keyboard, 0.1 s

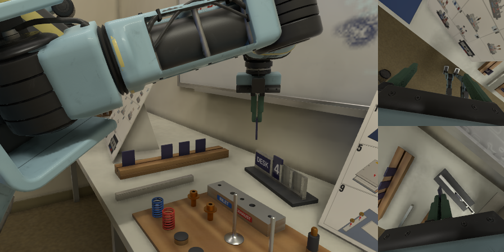R 187 148 741, 4 99 10, 98 -2 -22, 4. L -421 29 988, 0 100 0, 83 0 -56, 110. Base. Camera 322, 0 23 97, 100 0 0

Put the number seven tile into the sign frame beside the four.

R> d13 s21 k1 q6 x4
